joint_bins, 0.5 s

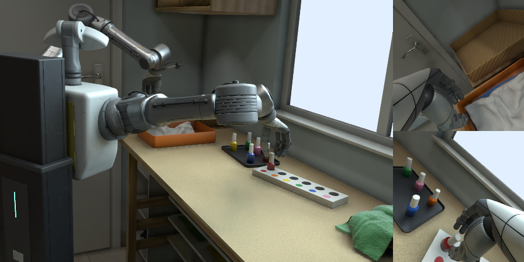R joints 99 124 -109 135 62 -56 64, 455 -557 84, 0 0 -100, 92 -39 0, 36, tips 14 25 134, 25 77 135, 6 76 136, -12 77 131. L joints 130 39 -105 112 108 -86 144, 571 37 167, -5 -9 -99, -54 -84 11, 28, tips 15 -28 134, 25 -72 135, 6 -73 136, -11 -73 131. Torso joints 526. Base. Camera -917 -1008 517, 85 47 -25, 50 -87 5

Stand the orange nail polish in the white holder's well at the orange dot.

142 108 142 117 149 107 129 87 128 128 128 128 128 128 128 128 128 128 128 128 128 128 128 128 128 128 128 69 128 128 128 128 128 128 128 128 128 128 128 128 128 128 128 128
